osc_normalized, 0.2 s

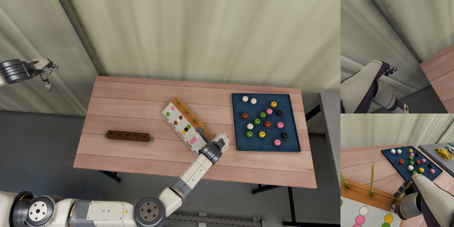R 391 -836 83, 25 17 -95, 52 -85 -2, 7, tips 15 31 124, 16 63 126, 6 44 74, -10 41 65, -22 40 59. L 616 -108 306, 0 0 -100, -100 0 0, 96, tips 15 12 123, 21 -106 124, 4 -106 125, -13 -107 122, -28 -104 102. Base. Camera 56 -646 1151, 41 2 -91, 0 -100 -2

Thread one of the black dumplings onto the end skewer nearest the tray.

[-0.035, -0.027, 0.116, -0.007, 0.001, 0.049, 0.85, 0.000, 0.000, 0.000, 0.000, 0.000, 0.000, 0.000, 0.000, 0.000, 0.000, -0.005, 0.006, 0.000, 0.000, 0.000, 0.000, 0.000, 0.000, 0.000, 0.000, 0.000, -1.00, 0.000, 0.000, 0.000, 0.000, 0.000, 0.000, 0.000, 0.000, 0.000, 0.000, 0.000, 0.000, 0.000, 0.000, 0.000, 0.000, 0.000, 0.000]
